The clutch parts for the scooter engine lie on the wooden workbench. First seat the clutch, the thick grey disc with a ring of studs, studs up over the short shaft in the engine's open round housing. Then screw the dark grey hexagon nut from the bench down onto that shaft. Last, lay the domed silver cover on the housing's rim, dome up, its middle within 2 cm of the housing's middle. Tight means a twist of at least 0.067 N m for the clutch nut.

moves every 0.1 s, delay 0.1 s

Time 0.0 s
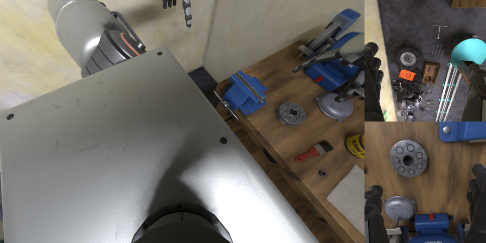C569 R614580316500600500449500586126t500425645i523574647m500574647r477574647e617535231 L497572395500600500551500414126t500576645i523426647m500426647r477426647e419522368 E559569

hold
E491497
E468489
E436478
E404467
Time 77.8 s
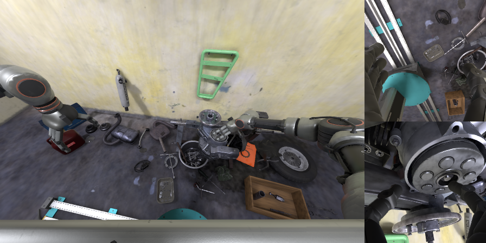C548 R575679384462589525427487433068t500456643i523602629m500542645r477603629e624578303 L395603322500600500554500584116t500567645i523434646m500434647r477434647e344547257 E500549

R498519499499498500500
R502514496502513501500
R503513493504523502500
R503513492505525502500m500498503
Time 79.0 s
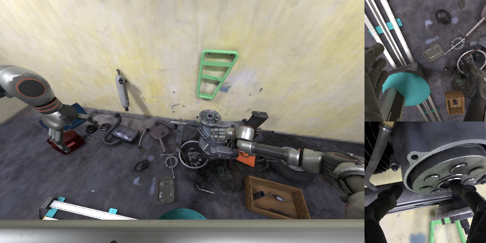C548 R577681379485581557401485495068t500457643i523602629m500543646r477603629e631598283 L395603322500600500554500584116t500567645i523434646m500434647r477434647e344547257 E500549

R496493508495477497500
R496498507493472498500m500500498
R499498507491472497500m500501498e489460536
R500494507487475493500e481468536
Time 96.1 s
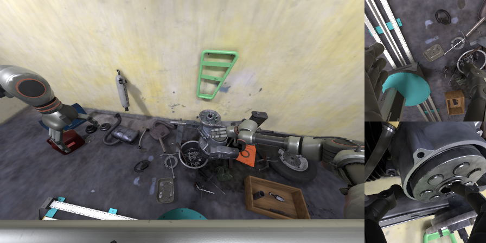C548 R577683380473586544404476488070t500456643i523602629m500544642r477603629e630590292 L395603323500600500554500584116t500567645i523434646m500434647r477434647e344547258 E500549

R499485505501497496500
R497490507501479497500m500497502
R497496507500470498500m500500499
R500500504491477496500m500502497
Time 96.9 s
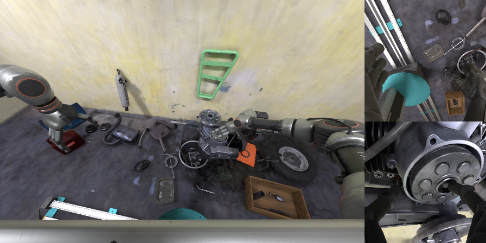C548 R577682381470593519411479461068t500456643i523602629m500541644r477603629e623580303 L395603322500600500554500584116t500567645i523434646m500434647r477434647e345547257 E500549

R498516498509501502500
R497515499511502503500m500499503
R497515501512501503500m500499504
R497515502513501502500m500499505
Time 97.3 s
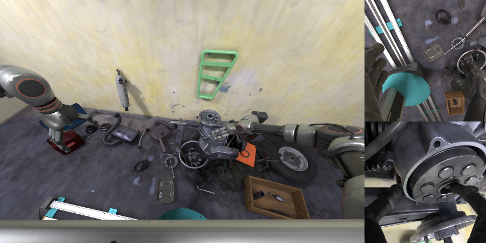C548 R576683382463587531412477459070t500456643i523602629m500543641r477603629e625583300 L395603323500600500554500584116t500567645i523434646m500434647r477434647e344547258 E500549

R497514503513502502500m500498505
R498515505513502502500m500498505
R498513506513502501500m500497505
R499501505509502499500m500497505
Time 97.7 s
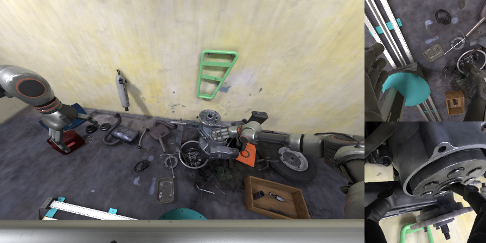C548 R576683383456577547413477457071t500456643i523602629m500545643r477603629e630587294 L395603323500600500554500584116t500567645i523434646m500434647r477434647e344547258 E500549

R498487504503500496500m500496505
R497483507496494491500e498482514
R497487506488488486500m500499500e487469532
R498491503482483483500m500500498e477470537
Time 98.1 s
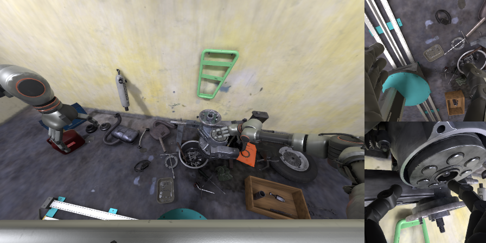C548 R575678384459580544414482452068t500456643i523602629m500541648r477603629e631586291 L395603322500600500554500584116t500567645i523434646m500434647r477434647e344547257 E500549

R497492502479480481500m500501497e466477540
R496492501482483484500
R498494500490491491500
hold
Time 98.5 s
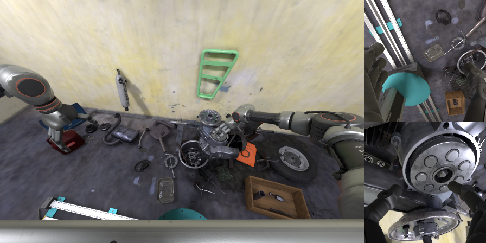C548 R575675383471594514424486436068t500456643i523602629m500541645r477603629e620576307 L395603322500600500554500584116t500567645i523434646m500434647r477434647e344547257 E500549

hold
hold
R503508493498517504500
R507517488497531507500
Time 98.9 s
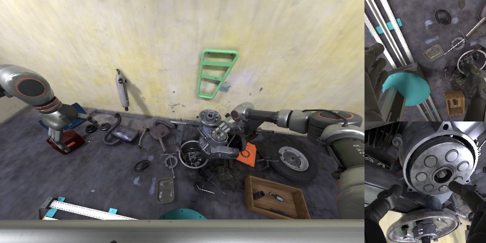C548 R575675383472595512423486437069t500456643i523602629m500542645r477603629e618576308 L395603322500600500554500584116t500567645i523434646m500434647r477434647e344547257 E500549

R506525491498523505500e505511492
R501528497500508502500e494513499
R498519500505502503500
R497516500510501503500
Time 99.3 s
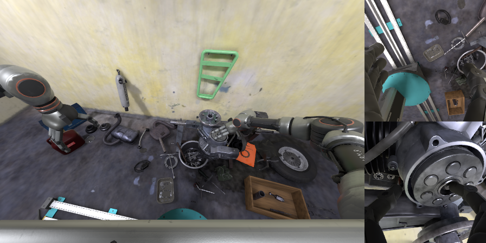C548 R577682381469593519411478461069t500456643i523602629m500542642r477603629e621580305 L396603323500600500554500584116t500567645i523434646m500434647r477434647e345547258 E500549

R496515501513501503500m500500504
R496515503513502503500
R496515504513502502500m500500506
R497515505513501501500
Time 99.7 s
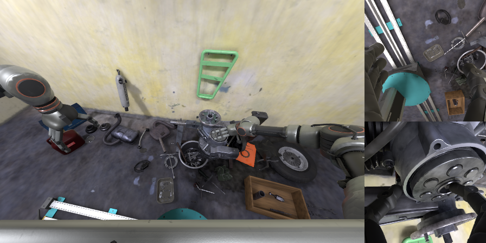C548 R576683382461585535412476459069t500456643i523602629m500542641r477603629e627582299 L395603323500600500554500584116t500567645i523434646m500434647r477434647e344547258 E500549

R498515506513502502500m500500506
R499513506512502501500m500500506
R499500505508501499500
R498486505502500495500m500499505
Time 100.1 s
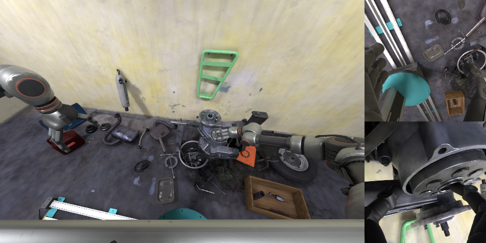C548 R576682382456575549413477457070t500456643i523602629m500543644r477603629e631587292 L395602323500600500554500584116t500567645i523434646m500434647r477434647e344547258 E500549

R497480506488500486500e496484513
R497480503476497479500m500501501e481472535
R497488501477483480500m500500498e470473542
R497495505483469486500m500500497e463485538
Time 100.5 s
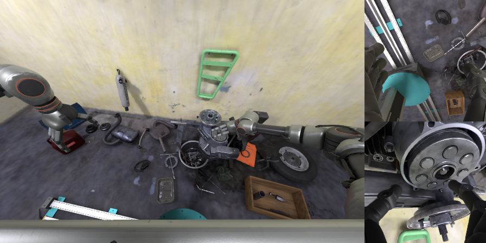C548 R576676383468588535410484459069t500456643i523602629m500543648r477603629e629582297 L395602322500600500554500584116t500567645i523434646m500434647r477434647e344547257 E500549

R496498504490475494500m500500497e472495525
R497498501496490498500
hold
hold
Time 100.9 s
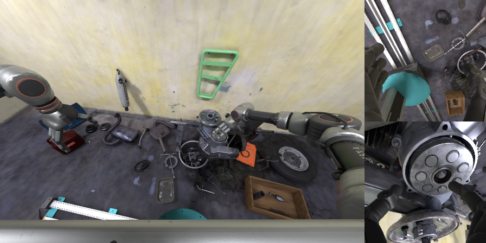C548 R575675383472596511425486435069t500456643i523602629m500542645r477603629e619578307 L395603322500600500554500584116t500567645i523434646m500434647r477434647e344547257 E500549

R501508500501500506500
R502517500502499511500
R502525500501499508500
R500527500501501503500
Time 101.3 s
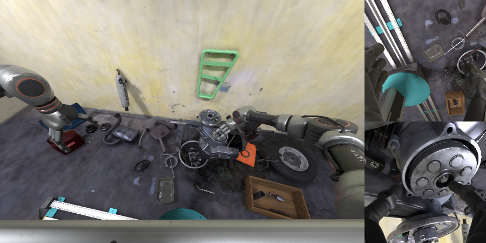C548 R575680383464592512427480434069t500456643i523602629m500542645r477603629e618581306 L395603322500600500554500584116t500567645i523434646m500434647r477434647e344547257 E500549

R501518498504510503500
R501516495507518503500
R499515495509521503500m500497503
R498514495510521503500m500495504
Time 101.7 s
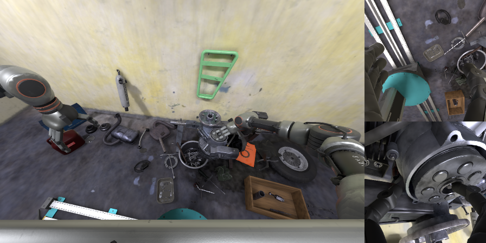C548 R576683384460588524418478447073t500456643i523602629m500547641r477603629e621586302 L395603323500600500554500584116t500567645i523434646m500434647r477434647e344547258 E500549

R497514496510521502500m500494504
R497514496510521501500m500493505
R497514497511521499500m500493505
R499511498510521497500m500493505
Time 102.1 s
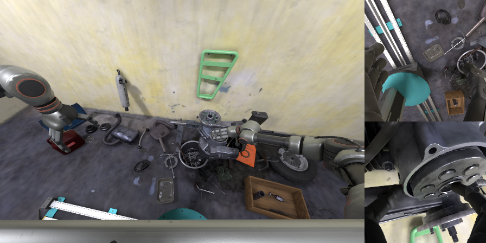C548 R577683382464581547407476471071t500456643i523602629m500545642r477603629e630589292 L395603323500600500554500584116t500567645i523434646m500434647r477434647e344547258 E500549

R500499500507514496500m500494505
R499487503502504495500m500494505
R497486507497492495500
R496492507492482495500m500498501
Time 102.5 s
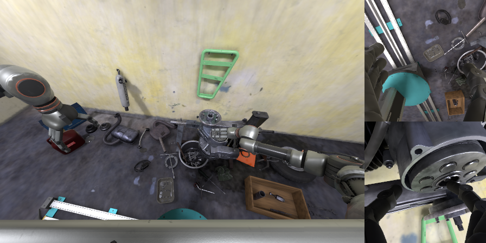C548 R577679380472578556404479481066t500456643i523602629m500539647r477603629e632599280 L395603322500600500554500584116t500567645i523434646m500434647r477434647e344547257 E500549

R498498505489477495500m500502498
R501499503485482494500m500504497e485467537
R503499499478491492500
R501507495479496492500
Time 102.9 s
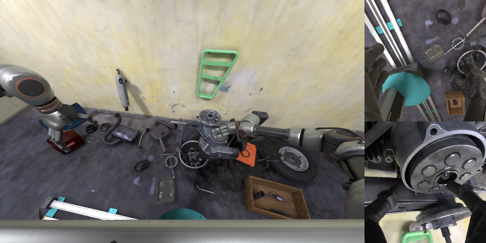C548 R576679382466589532411480460067t500456643i523602629m500540645r477603629e629584295 L395603322500600500554500584116t500567645i523434646m500434647r477434647e344547257 E500549

R500519497488498496500
R500522499499500500500
R499517499507502502500
R497515499511502502500
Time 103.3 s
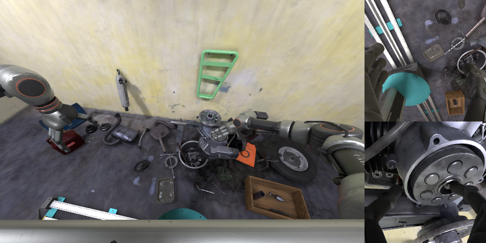C548 R577683382467592521411478460071t500456643i523602629m500544642r477603629e622584303 L395603323500600500554500584116t500567645i523434646m500434647r477434647e345547258 E500549

R496515501512502502500m500498504
R496515502513502503500m500497504
R497515503513502502500m500497505
R498515505513502502500m500497506
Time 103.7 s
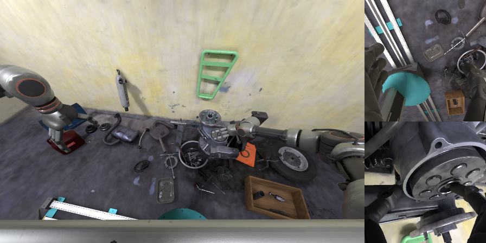C548 R576683382460584537412477458070t500456643i523602629m500544641r477603629e628586296 L395603323500600500554500584116t500567645i523434646m500434647r477434647e344547258 E500549

R499515505513502502500
R499506504511502500500m500497506
R498492504
R497482505495501492500m500496504
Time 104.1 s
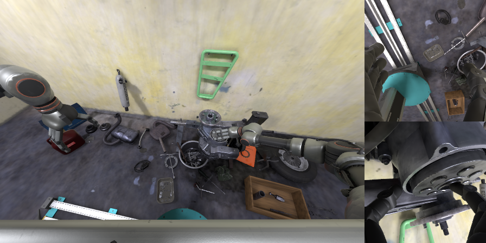C548 R576682382456575550413478456069t500456643i523602629m500543645r477603629e631590289 L395603322500600500554500584116t500567645i523434646m500434647r477434647e344547257 E500549

R496479504480500483500
R497484501475490478500m500500498e475468543
R498491504480473482500m500502497e465479542
R496497504487471490500e468489531
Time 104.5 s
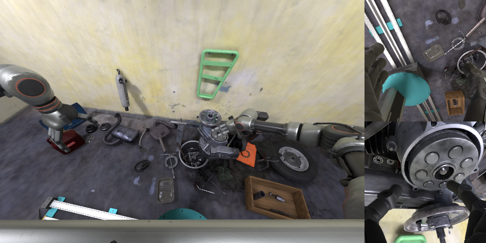C548 R576675383472593524414487451066t500456643i523602629m500540647r477603629e627582299 L395603322500600500554500584116t500567645i523434646m500434647r477434647e345547257 E500549

R496498502493485497500e481497516
R499498501498496499500m500501499
R500500500
hold
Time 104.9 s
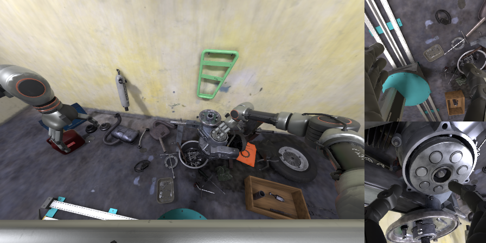C548 R575675383473596510426486435068t500456643i523602629m500542645r477603629e618579306 L395603322500600500554500584116t500567645i523434646m500434647r477434647e344547257 E500549

hold
R500494499499500497500
R501487497497500494500
R502478494496500490500
R503470492495501486500
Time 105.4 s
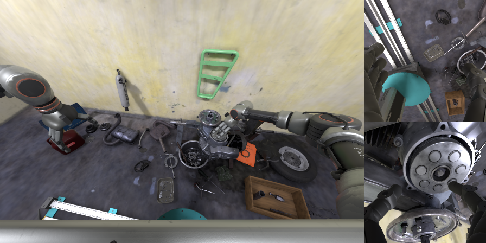C548 R575672383477597509425488435068t500456643i523602629m500542644r477603629e619577307 L395603322500600500554500584116t500567645i523434646m500434647r477434647e344547257 E500549

R505465490494503486500
R508464488494505488500e504474503
R514465484496510492500e514475494
R519467480498515496500e522479487
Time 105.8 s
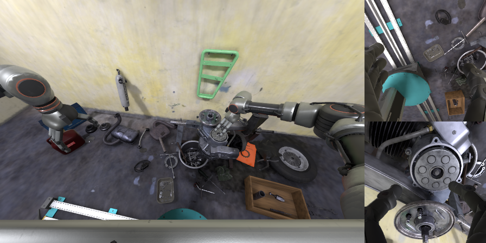C548 R578658378496600502421498439068t500456643i523602629m500542644r477603629e620567309 L395603322500600500554500584116t500567645i523434646m500434647r477434647e344547257 E500549

R522469479498517499500
R524470478499518500500
R525470478499519500500
R524469478499519500500
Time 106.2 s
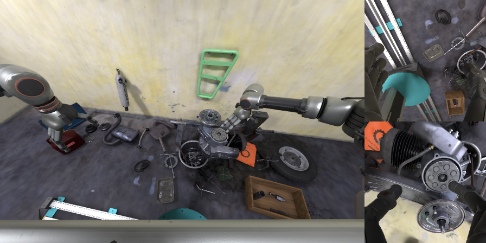C548 R587643369500600500408500460069t500456643i523602629m500542644r477603629e632559300 L395602322500600500554500584116t500567645i523434646m500434647r477434647e344547257 E500549

R524469478499518500500
R524470478499518500500
R524470479500519500500
R524470478500519500500e518487471
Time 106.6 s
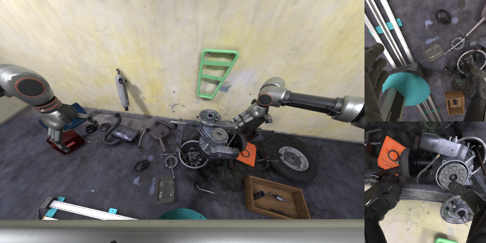C548 R598630359500600500401500487069t500456643i523602629m500542644r477603629e642553288 L395602322500600500554500584116t500567645i523434646m500434647r477434647e344547257 E500549

R524469478499518501500
R524469478499518500500
R524470478499519500500
R524470479499519500500
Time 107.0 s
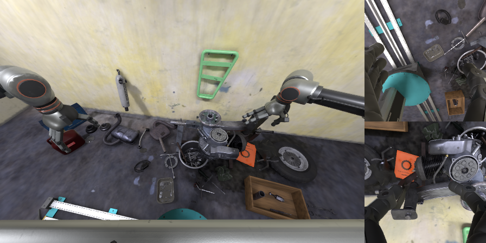C548 R608617349500600500401500516069t500456643i523602629m500542644r477603629e650549274 L395603322500600500554500584116t500567645i523434646m500434647r477434647e344547257 E500549

R524470479499518500500
R524469479499518500500
R524469478499519500500
R524470478499519500500
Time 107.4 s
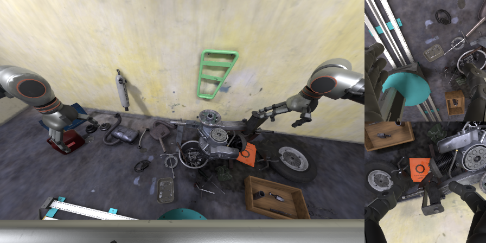C548 R619603340500600500410500543069t500456643i523602629m500542644r477603629e655548261 L395603322500600500554500584116t500567645i523434646m500434647r477434647e344547257 E500549

R523471480500517500500
R521474481500516500500
R516480486499512500500
R510487491499508500500
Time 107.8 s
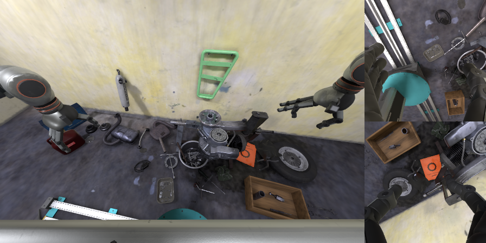C548 R629590330499600501425499566069t500456643i523602629m500542644r477603629e657548250 L395603322500600500554500584116t500567645i523434646m500434647r477434647e344547257 E500549

R504494496
hold
R500500501
hold
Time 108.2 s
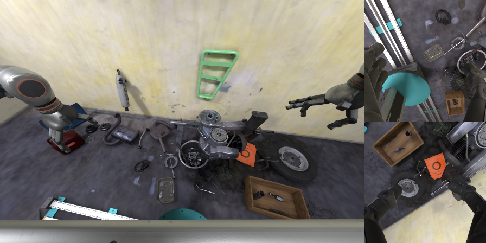C548 R631587328499600500430499571069t500456643i523602629m500542644r477603629e658548248 L395603322500600500554500584116t500567645i523434646m500434647r477434647e344547257 E500549

hold
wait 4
R500499500 L500499500
R500496500 L500496500
R500492500e500491501 L500492500e500493500
